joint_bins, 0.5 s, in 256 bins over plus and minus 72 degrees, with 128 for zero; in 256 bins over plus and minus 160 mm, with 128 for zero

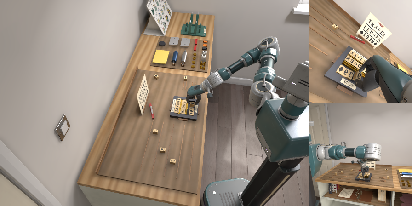R joints 81 123 -112 134 40 -39 55, 280 -434 928, 0 1 -100, 93 -36 0, 13, tips 15 28 124, 15 67 125, 7 44 66, -10 41 59, -21 40 54. Torso joints 742. Base. Camera 623 488 2030, -8 -65 -75, -99 14 -2

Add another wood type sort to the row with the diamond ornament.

131 126 119 127 119 129 134 0 128 128 128 128 128 128 128 128 128 128 128 128 128 128 128 128 128 128 128
